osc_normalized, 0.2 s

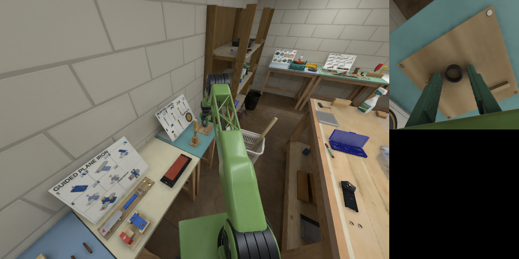R 1027 -90 14, 0 1 -100, -81 -58 0, 44. Base. Head -9 42. Camera 23 181 884, 74 -12 -67, -16 -99 0

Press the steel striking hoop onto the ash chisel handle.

[-0.001, 0.002, -0.022, 0.000, 0.000, 0.000, 0.15, 0.000, 0.000, 0.000, 0.000, 0.000]
